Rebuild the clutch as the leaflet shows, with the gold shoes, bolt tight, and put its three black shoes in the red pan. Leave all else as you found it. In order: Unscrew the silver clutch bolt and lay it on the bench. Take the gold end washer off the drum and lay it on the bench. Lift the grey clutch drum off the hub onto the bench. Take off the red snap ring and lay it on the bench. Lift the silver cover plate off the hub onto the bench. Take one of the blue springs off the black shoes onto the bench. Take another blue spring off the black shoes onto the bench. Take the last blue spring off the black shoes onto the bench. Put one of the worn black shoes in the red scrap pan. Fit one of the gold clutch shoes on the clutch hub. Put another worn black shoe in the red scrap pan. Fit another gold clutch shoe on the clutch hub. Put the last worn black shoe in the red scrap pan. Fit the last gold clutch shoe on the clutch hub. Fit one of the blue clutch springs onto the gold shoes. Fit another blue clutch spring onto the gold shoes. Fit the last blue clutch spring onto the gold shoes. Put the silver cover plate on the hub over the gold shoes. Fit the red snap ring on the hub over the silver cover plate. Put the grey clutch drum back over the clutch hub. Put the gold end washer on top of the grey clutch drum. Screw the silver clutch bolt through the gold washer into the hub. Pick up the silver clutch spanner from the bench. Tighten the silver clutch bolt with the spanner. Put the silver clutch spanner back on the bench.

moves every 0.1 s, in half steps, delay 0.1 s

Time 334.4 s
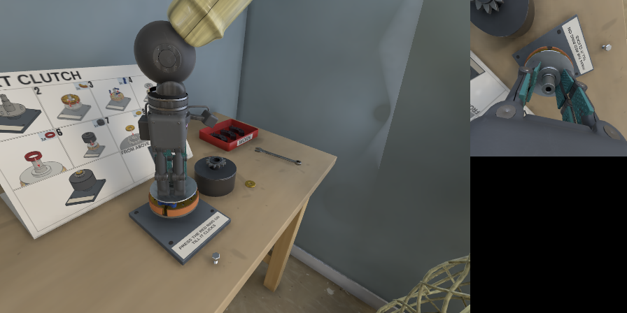C530 R475572339500600500511500401040e560432360

hold
hold
R500498500
hold
hold
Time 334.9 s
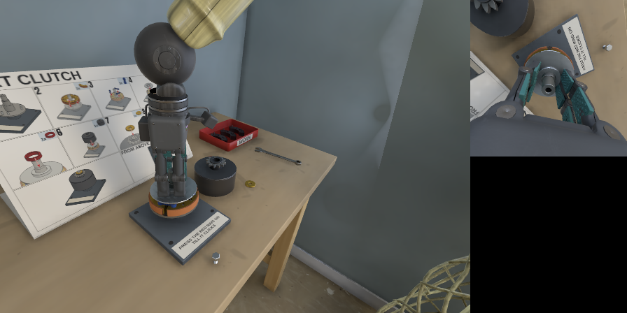C530 R475573339500600500511500401040e560432360

hold
R501500499500500500513
hold
hold
hold
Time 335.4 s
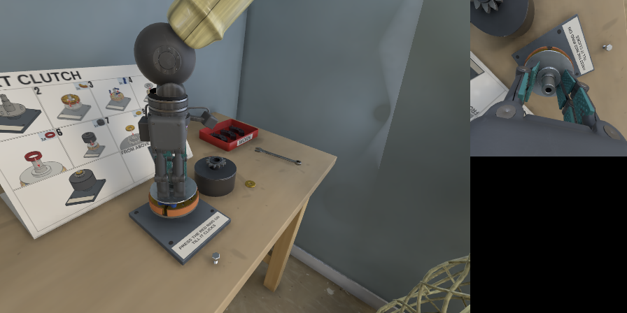C530 R475573339500600500511500401053e560433360

R500494500
R500480500
R501464501500500500493
R504448504
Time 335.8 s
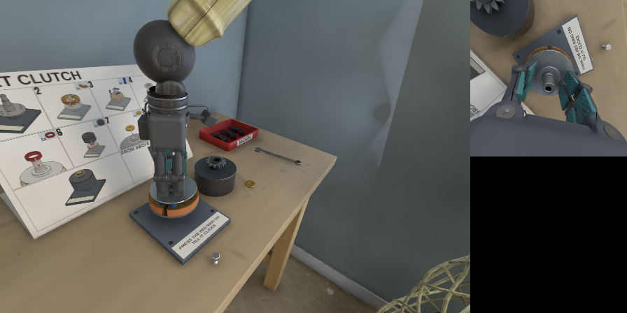C530 R475571339500600500511500401053e561432360

R505444513
R508452529
R514472553
R519492583
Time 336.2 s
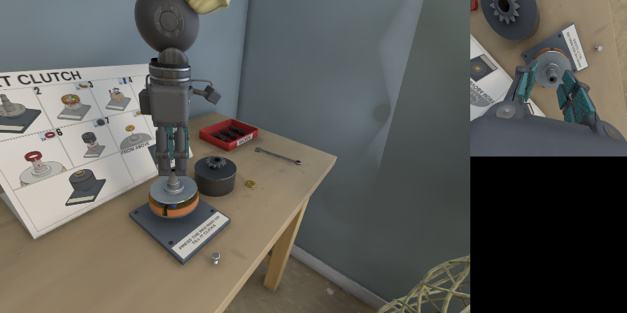C530 R475562341500600500511500401046e566425363

R523508602
R527524609
R529534613
R527538612e509514579
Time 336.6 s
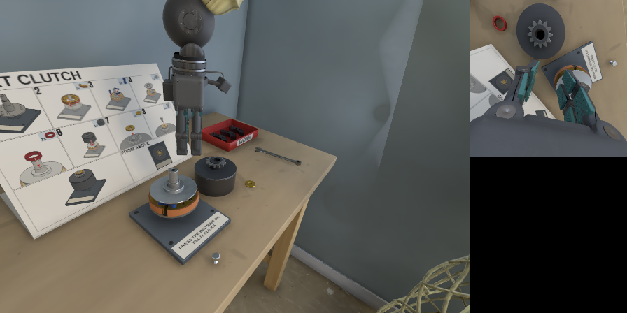C530 R481562363500600500511500401046e569423376

R527538612e509518579
R529542611e509522570
R525552599
R519562577
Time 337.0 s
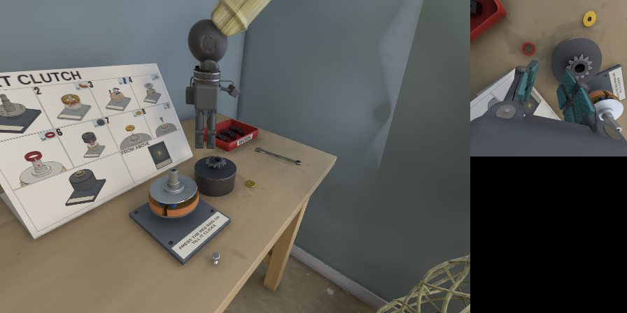C530 R487571387500600500511500401046e571427393

R512564552
R510552531
R505534515
R503514503
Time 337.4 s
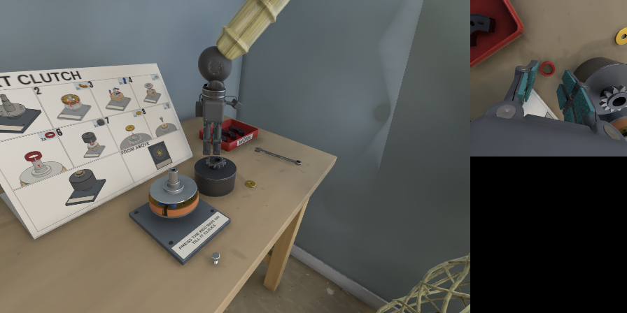C530 R490583400500600500511500401046e569435401

hold
hold
hold
hold
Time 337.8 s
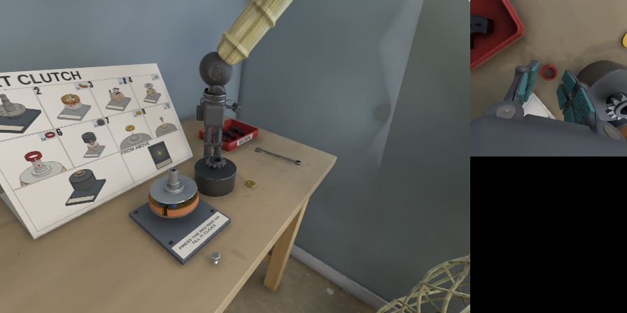C530 R490586401500600500511500401046e568436401

hold
R500498497
hold
hold
R501498499
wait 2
R501508499
